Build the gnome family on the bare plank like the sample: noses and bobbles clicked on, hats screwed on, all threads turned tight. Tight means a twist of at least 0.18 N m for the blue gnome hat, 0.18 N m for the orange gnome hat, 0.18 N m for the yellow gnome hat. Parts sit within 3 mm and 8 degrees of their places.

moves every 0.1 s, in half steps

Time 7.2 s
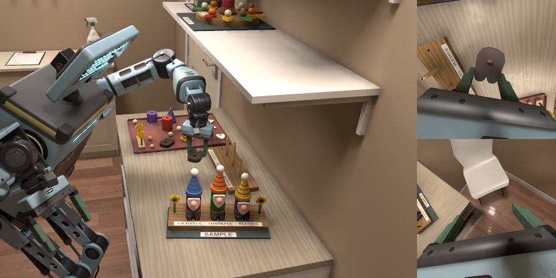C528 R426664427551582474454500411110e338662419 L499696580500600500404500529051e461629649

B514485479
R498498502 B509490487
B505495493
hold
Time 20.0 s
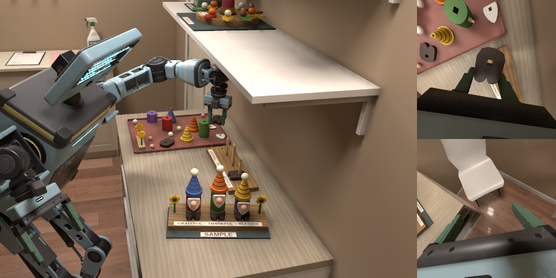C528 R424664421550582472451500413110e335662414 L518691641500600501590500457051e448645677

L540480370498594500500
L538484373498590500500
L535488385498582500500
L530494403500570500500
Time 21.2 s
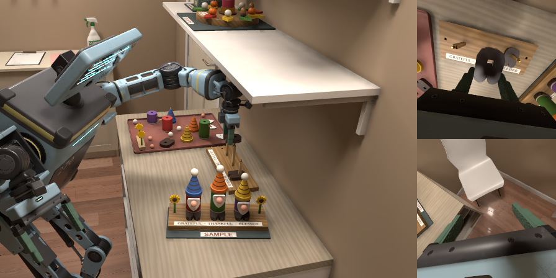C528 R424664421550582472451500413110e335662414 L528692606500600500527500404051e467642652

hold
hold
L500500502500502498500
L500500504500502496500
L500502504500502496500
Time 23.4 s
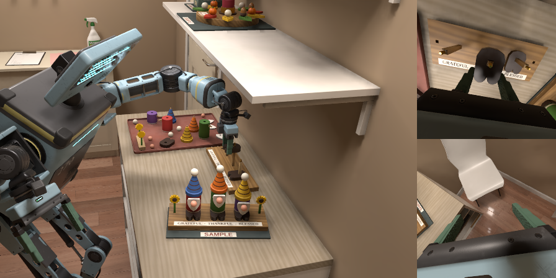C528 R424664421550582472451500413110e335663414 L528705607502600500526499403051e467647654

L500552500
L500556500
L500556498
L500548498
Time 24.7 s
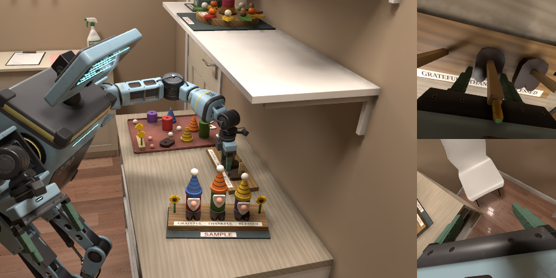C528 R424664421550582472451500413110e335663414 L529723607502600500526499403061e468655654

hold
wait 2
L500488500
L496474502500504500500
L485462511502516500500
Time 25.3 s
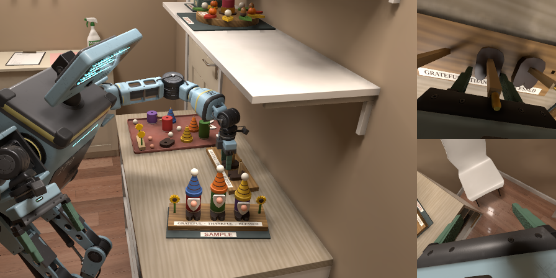C528 R424664421550582472451500413110e335663414 L528721607502600500525499403061e468654654

L470458525502530500500
L447468542500554502500e461482559
L429484560500576502506e442490579
L415496571500590502500e431502586
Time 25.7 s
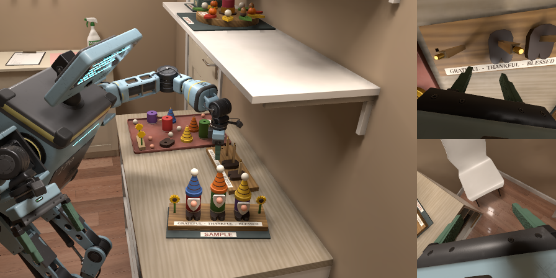C528 R424664421550582472451500413110e335662414 L518714616502600500486501401062e459651667

L410502574500596502500e421510587
L408504574500596504500
L408504576502598504500
L410504574500598502500
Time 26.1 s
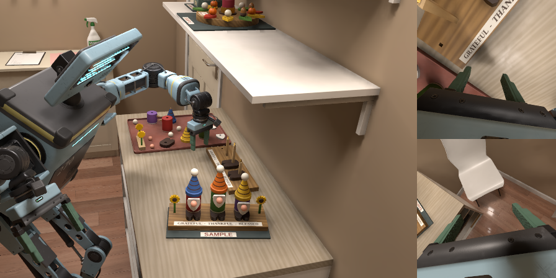C528 R424664421550582472451500413110e335662414 L497715633502600500423501436067e440654684

L410504574500598502500
L410504574500596502500
L413504571500594502500
L417504567500588502500e392530525
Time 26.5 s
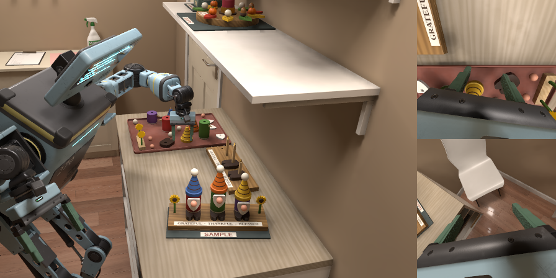C528 R424664421550582472451500413110e335662414 L478716649501600500400501504067e416660696

L425502562500582502500e397530518
L445502545500560502500e428518508
L466502529500538502500e458512501
L485502513500518502500
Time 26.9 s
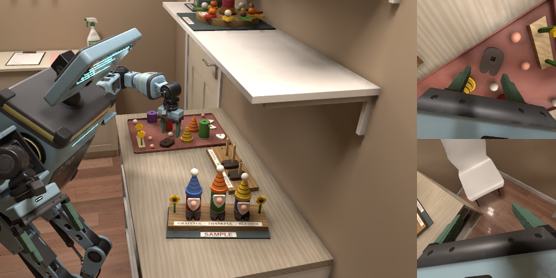C528 R424664421550582472451500413110e335662414 L465716659501600500412501548067e399665698

hold
hold
L498500504500506500500
L495504508500510500500
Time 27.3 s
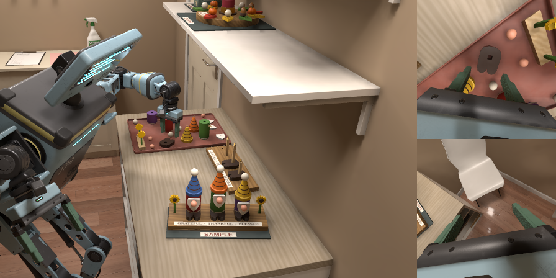C528 R424664421550582472451500413110e335662414 L464716660500600500415500552067e398665698

L495514506
L498526502500502502500
L500536500
L500540500
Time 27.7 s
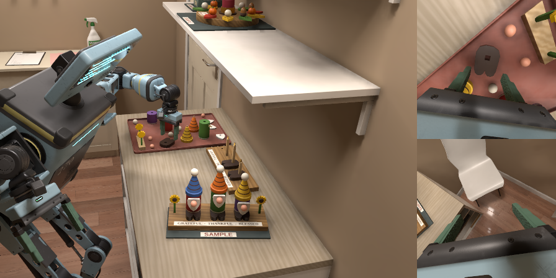C528 R424664421550582472451500413110e335662414 L464721661499600500416499555067e397665698

L500532500
L500520502
L500510500
hold
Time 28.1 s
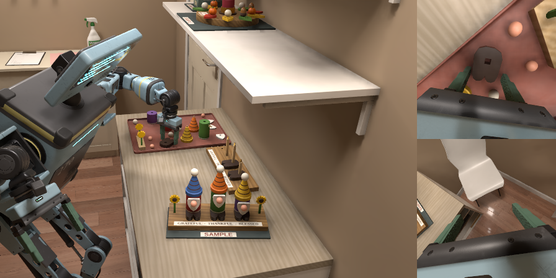C528 R424664421550582472451500413110e335662414 L464727661499600500416499555067e397664699

L500500500
L500500500500500498475
hold
L500500500500500500500
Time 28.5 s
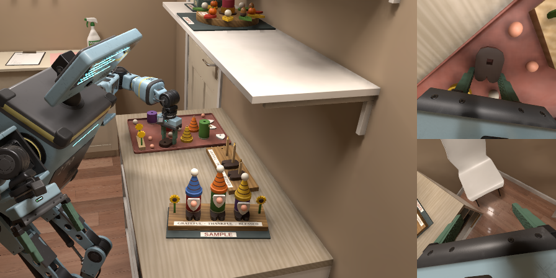C528 R424664421550582472451500413110e335662414 L464727661500600500416500555052e397664699

hold
hold
hold
L504490500500496500500
L510476495500490500500
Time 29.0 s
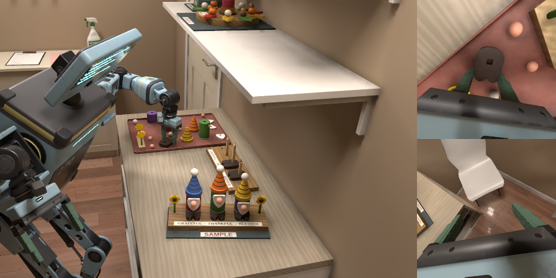C528 R424664421550582472451500413110e335662414 L464726661500600500416500554051e397664699

L525464486500472500500
L544454474502450500500
L563450465502428500500
L575452458500412500500
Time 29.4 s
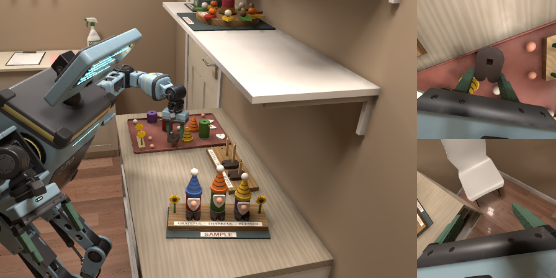C528 R424664421550582472451500413110e335662414 L473716656500600501402500520051e409662697

L581454453500404500500
L583454453502402500500
Re500500498 L583454453502402500500e591466465
L583456453502402498500e583464457
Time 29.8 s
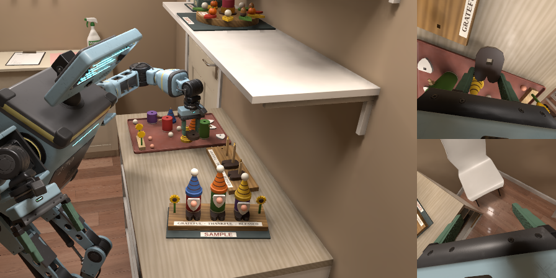C528 R424664421550582472451500413110e335663414 L491706645499600500414499449051e430656691

Re496496500 L583454455502402498500e579464454
L581456455502402500500e576466448
L583454453502402498500e574466442
L581458453502404498500e567468438
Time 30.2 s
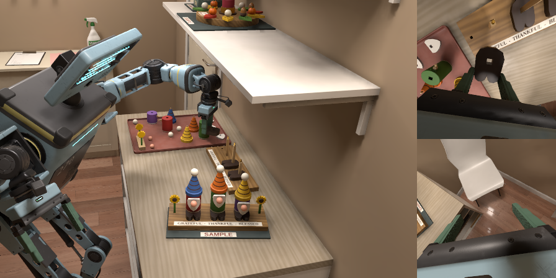C528 R424664421550582472451500413110e335662415 L509696635499600500471500404051e447648679

L571468460500416498500
L558480467500430498500
L538498479502454498500
L519512490502476498500
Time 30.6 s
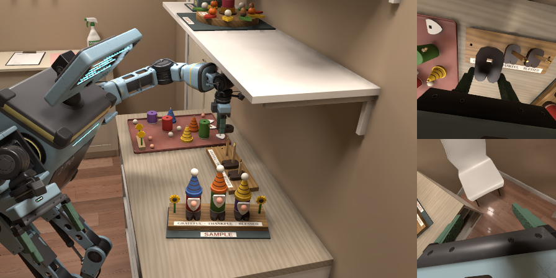C528 R424664421550582472451500413110e335662414 L522691627500600500523500403051e457644668

L508518497500490500500
L502518500
L500514500500500500500
L498508500
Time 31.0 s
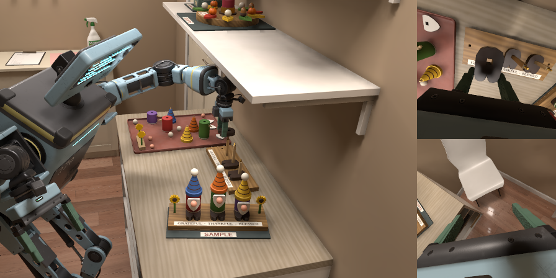C528 R424664421550582472451500413110e335662414 L523695627500600500527500404051e458645667

L498504500
L500502500
hold
hold
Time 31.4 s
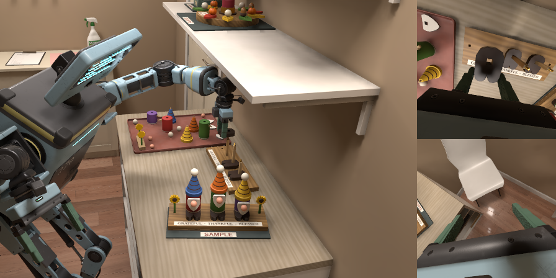C528 R424664421550582472451500413110e335662414 L523696627500600500527500404051e458645667

L500500500500502498500
L498500500500506498500
L498500502498508498500
L498500502498510498500
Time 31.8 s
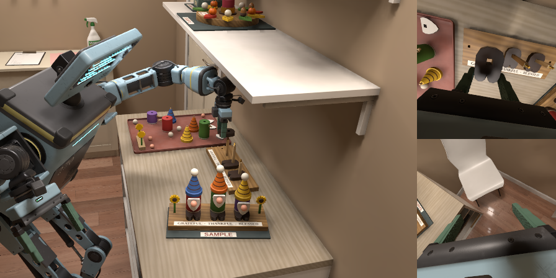C528 R424664421550582472451500413110e335662414 L522696627501600499523499403051e457646668

L498506502
L500512500
L500518500
L500522500
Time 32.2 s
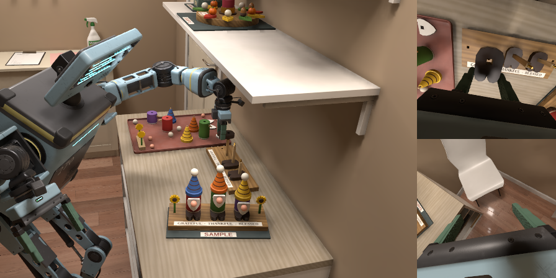C528 R424664421550582472451500413110e335662414 L522699627501600499521499402051e457647669

L500522500
L500520500
L500514500
L500508500
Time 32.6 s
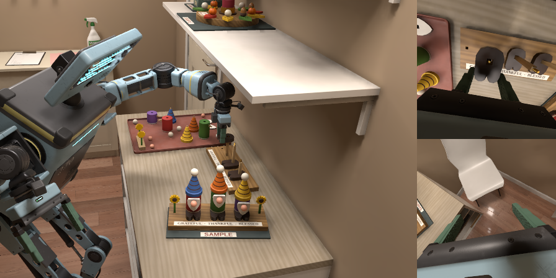C528 R424664421550582472451500413110e335662414 L522703627501600499521499402051e457648669

L500504500
hold
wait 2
L500506500
L500514500
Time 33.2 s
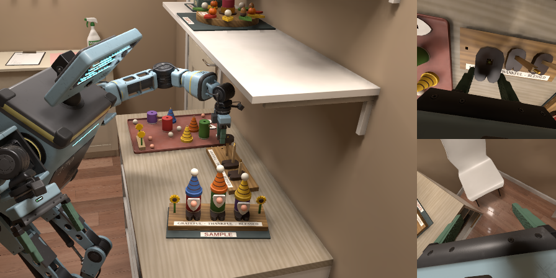C528 R424664421550582472451500413110e335662414 L522703627501600499521499402051e457649669

L500528500
L500540500e500508502
L500552500e502510500
L500558500
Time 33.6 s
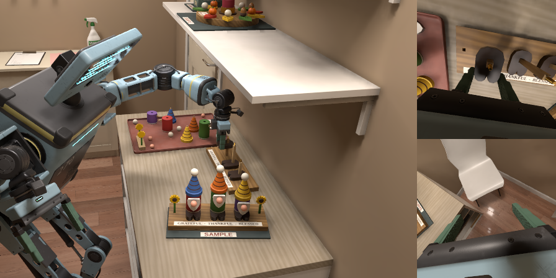C528 R424664421550582472451500413110e335662415 L522712627501600499521499402051e457651669

L500556500
L500544500
L500530498
L500518498
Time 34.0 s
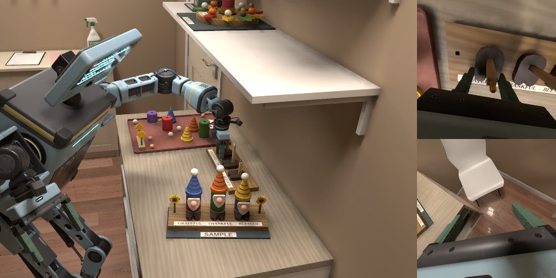C528 R424664421550582472451500413110e335662414 L522722627501600499521499402051e458654669

hold
L500502500
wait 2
L500502500500502500510
hold
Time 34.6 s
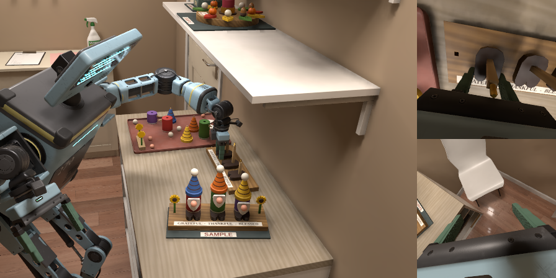C528 R424664421550582472451500413110e335662414 L522723627501600499521499402054e458655669

hold
hold
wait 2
L498488502
L495474506
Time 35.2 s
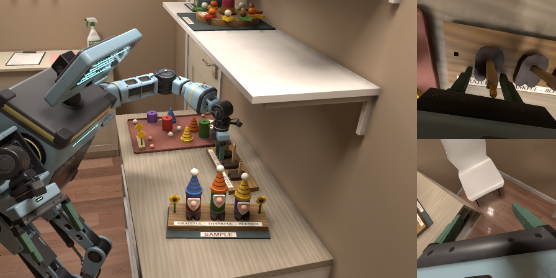C528 R424664421550582472451500413110e335662414 L522722627501600499521499402061e458655669

L480462520
L461454537500502500500
L439454563500504500500
L422458581500506502506
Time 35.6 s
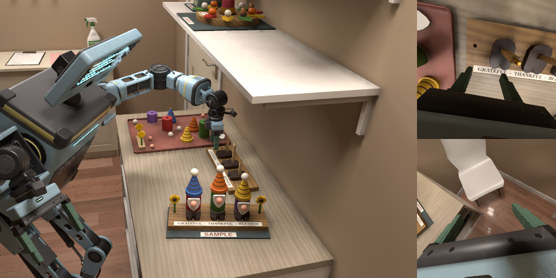C528 R424664421550582472451500413110e335662414 L514713636502600499519499402061e449653678

L415464587500506502500
L413466589500506502500
L411472591500506502500
L409476592500506502500
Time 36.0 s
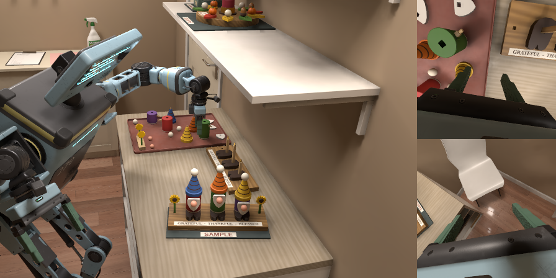C528 R424664421550582472451500413110e335662414 L495705656502600500515499401067e426657692

L409486592500506502500
L407492594500506502500e390538525
L407498596500506502500e391544515
L411502591500506502500e398536506
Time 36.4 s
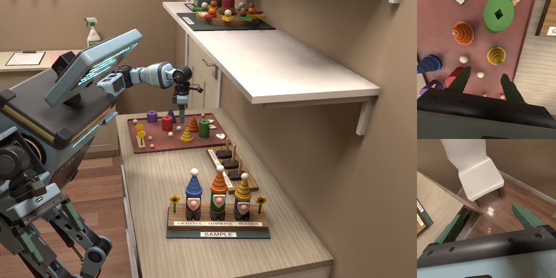C528 R424664421550582472451500413110e335662414 L474703677501600500510500401067e402665698

L420510581500506502500e408508501
L431516570500506502500e416484499
L454514548e444480499
L476510526e470486498
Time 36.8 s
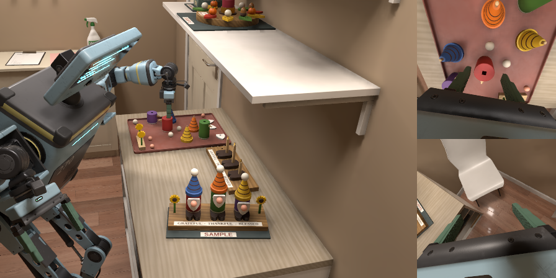C528 R424664421550582472451500413110e335662415 L460706692500600499506499400067e384664698

L491508511e488492497
Le498498500
L500500500
hold
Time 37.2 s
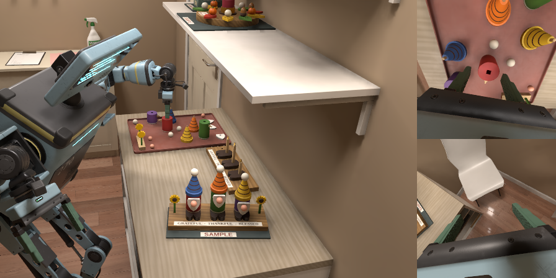C528 R424664421550582472451500413110e335662415 L458706693500600500507500400067e383663698

L500500498
L500502494
L497506492500496500500
L498516494
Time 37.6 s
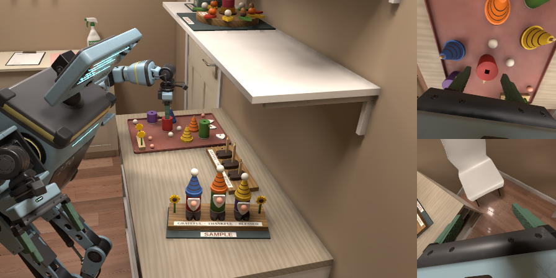C528 R424664421550582472451500413110e335662415 L458708692500600500508500400067e383663698

L500526498
L500536500
L500542500
L500532500
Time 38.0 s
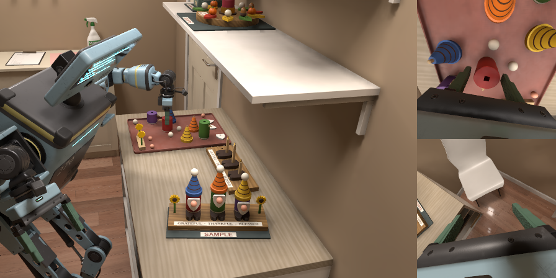C528 R424664421550582472451500413110e335662415 L458715692500600500508500400067e382663698

L500520500
L498510500
hold
L500500500
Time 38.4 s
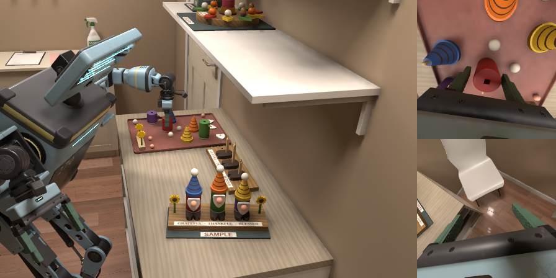C528 R424664421550582472451500413110e335662415 L458717692500600500508500400067e382663698

L502500500500500500475
hold
L500500500
hold
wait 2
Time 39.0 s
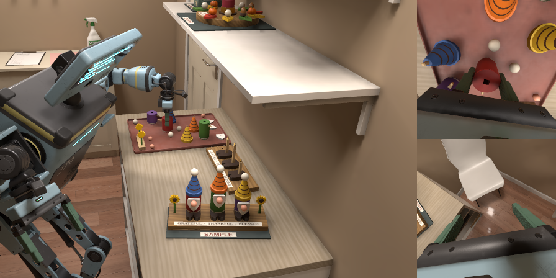C528 R424664421550582472451500413110e335662415 L458717692500600500508500400051e382663698

L504486498
L509470491e512506503
L528450476500498500500
L549432460500496500500
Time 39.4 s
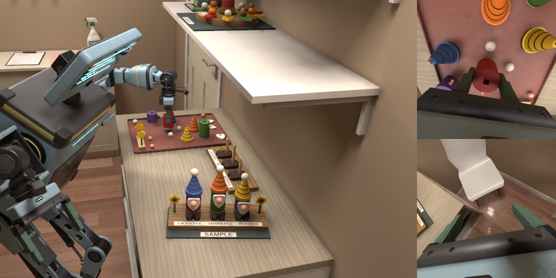C528 R424664421550582472451500413110e335662415 L461711690500600500509500400051e385663698

L568420442502494502500
L581420431502494502500
L588432425500494500500
L594446418500492500500
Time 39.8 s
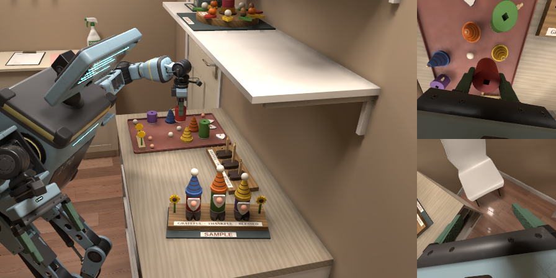C528 R424664421550582472451500413110e335662415 L478694675500600500513500401051e407659698

L598460416500492500500
L601472414500492498500
Re500500498 L603476411500492498500e616476446
L603478411500492500500e613472435
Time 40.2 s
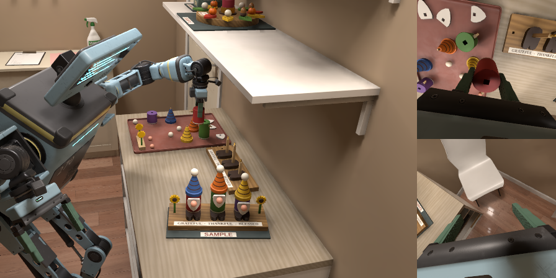C528 R424664421550582472451500413110e335662415 L500687656499600500520500402051e434654688

L605476411502492498500e608474425
L601480414502492498500e600476416
L594482418500494498500
L581486431500494498500
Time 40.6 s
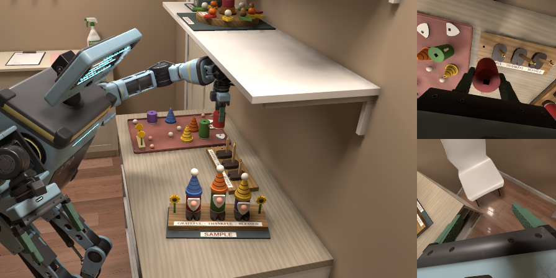C528 R424664421550582472451500413110e335662414 L522683637499600500525500403051e456649670

L556498453
L532510475500498498500
L513518493
L504520500
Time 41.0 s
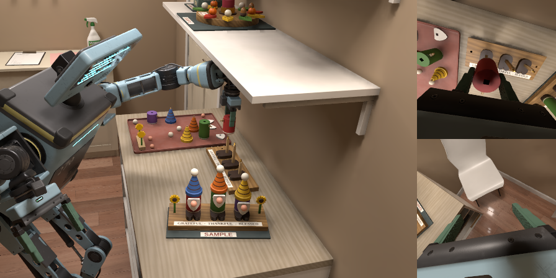C528 R424664421550582472451500413110e335662414 L530684629500600500528500404051e463648661

L500516500
L500510500
hold
hold
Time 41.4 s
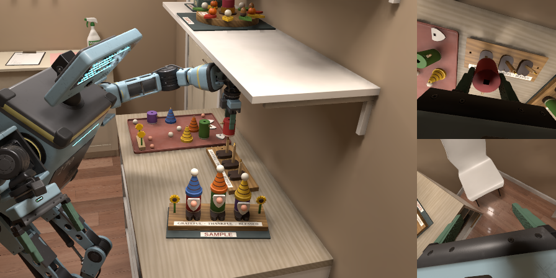C528 R424664421550582472451500413110e335662414 L530686629500600500527500404051e463649662

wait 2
L498500502
L498500504
L500506502
L500510500
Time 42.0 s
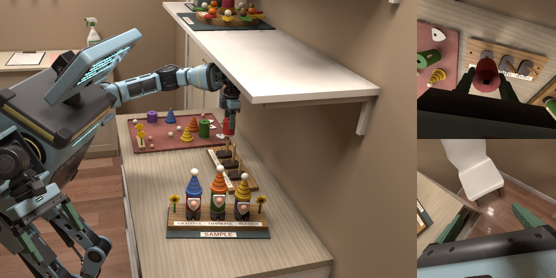C528 R424664421550582472451500413110e335662414 L530687630500600500527500404051e463649662

L500518500
L498522500
L498522500
L500518500
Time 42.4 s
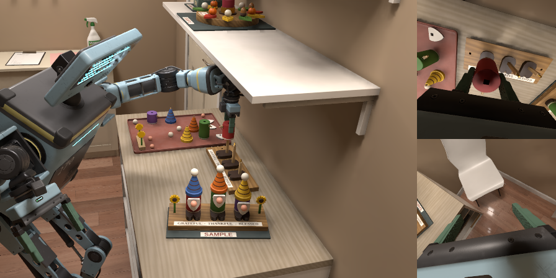C528 R424664421550582472451500413110e335662414 L530691630500600500527500404051e462651663

L500514500
L500510500
hold
hold
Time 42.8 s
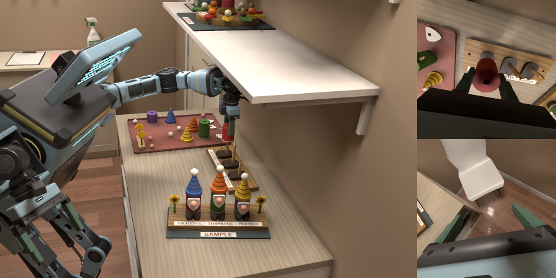C528 R424664421550582472451500413110e335662414 L530694630500600500527500404051e462652663

hold
L500504500
L500510500
L500522500
L500530500
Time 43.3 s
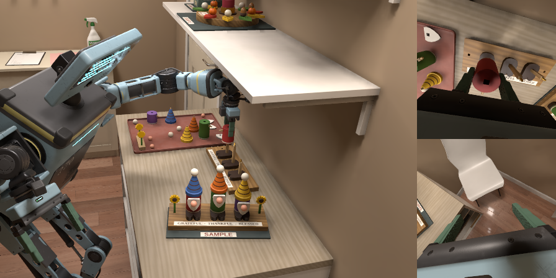C528 R424664421550582472451500413110e335662414 L530696630500600500527500404051e462653663

L500542500
L500548500
L498544500
L500534500498500500500
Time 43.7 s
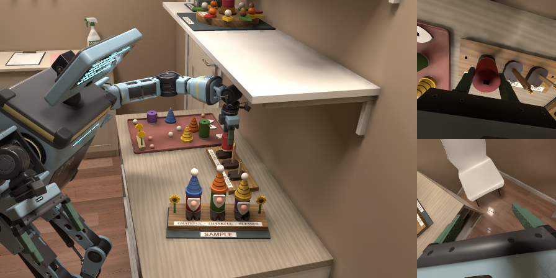C528 R424664421550582472451500413110e335662414 L530706630500600500527500404051e462657664

L500524500
L500514500
hold
hold
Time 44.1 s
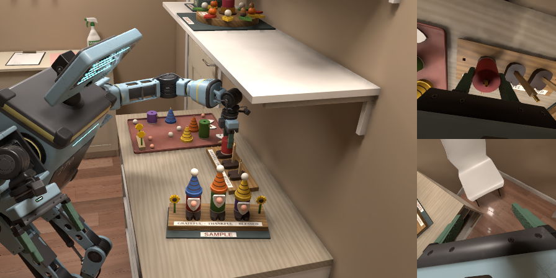C528 R424664421550582472451500413110e335662414 L530709630500600499527499404051e462659664

hold
L500500500500500500510
hold
hold
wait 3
